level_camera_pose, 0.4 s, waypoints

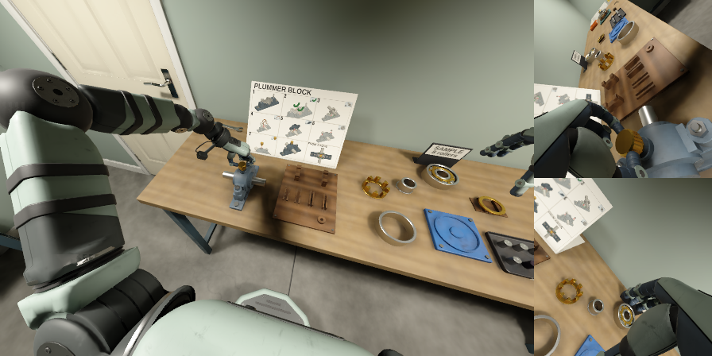R 441 254 218, 0 100 0, 25 0 97, 81, tips 13 -10 103, 18 89 104, 3 90 105, -11 90 102. L -88 473 426, 1 100 -1, -100 1 -4, 15, tips 15 -20 91, 15 -58 93, 6 -37 53, -8 -34 48. Base. Head 14 52. Camera 597, 0 79 62, 100 0 0
R610563305500600500525500597081t500500500i500500500m500500500r500500500 L478618357501600499400501496015t500500500i500500500m500500500r500500500 B500500500 E500500

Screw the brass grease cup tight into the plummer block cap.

R610563304 L478618356500600499445499417021t499504500i499495499
